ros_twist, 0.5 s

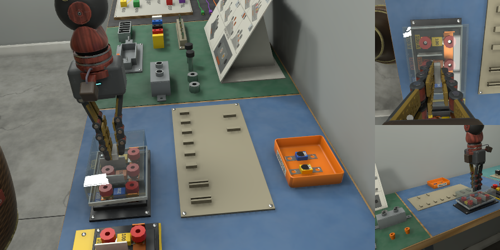R 440 86 99, 4 -2 -100, 97 23 4, 11. Camera 696 -511 583, -15 81 -57, 99 15 -4

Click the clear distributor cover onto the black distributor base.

twist: {linear: {x: 0.008, y: -0.004, z: -0.013}, angular: {x: -0.01, y: 0.02, z: -0.02}}
gripper: {position: 0.000}
